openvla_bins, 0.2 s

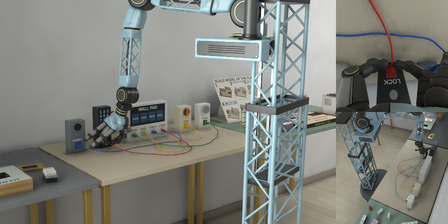R -291 158 2306, -36 86 37, -72 0 -70, 15, tips 0 -21 158, 30 126 156, 0 17 161, -30 126 155. Base. Camera 638, 1 -98 -20

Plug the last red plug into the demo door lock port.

130 131 127 127 128 127 24 128 128 128 128 128 128 128 128 128 128 128 128 128 128 128
